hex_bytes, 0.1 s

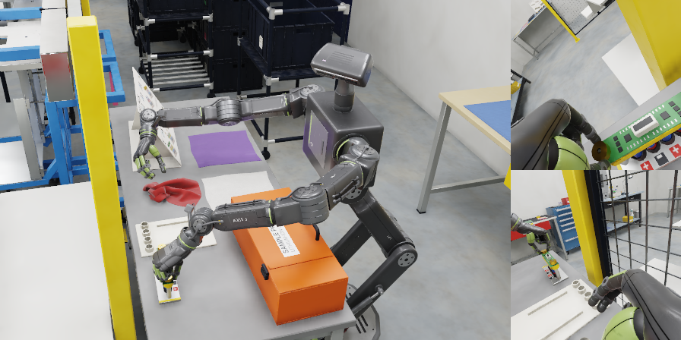R -309 1115 1652, 54 66 -52, -61 -12 -78, 40, tips 15 19 125, 24 74 125, 7 74 125, -10 40 66, -22 39 59. L -214 1164 1187, 0 100 0, 96 0 29, 10, tips 15 -29 124, 15 -64 126, 7 -44 66, -10 -42 59, -22 -41 53. Base. Camera 1257, 2 55 83, 100 -3 0

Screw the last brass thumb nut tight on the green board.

800800800800800800947800800800800800800800800800800800800800800800800800800800800800E727F487D8167F879080F8018008118067FE80E80080080C800800800
